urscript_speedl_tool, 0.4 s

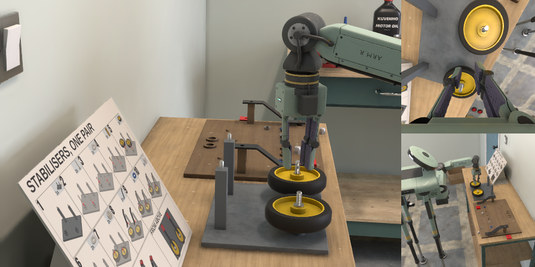R 190 418 1168, 0 100 0, 98 0 22, 28. Base. Camera 551, 0 30 95, 100 0 0

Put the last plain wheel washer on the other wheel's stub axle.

speedl(in_tool([0.267, 0.082, 0.013, 0.00, 0.00, 0.00]), a=5)
rq_move(196)
set_base([0.000, 0.000, 0.000])
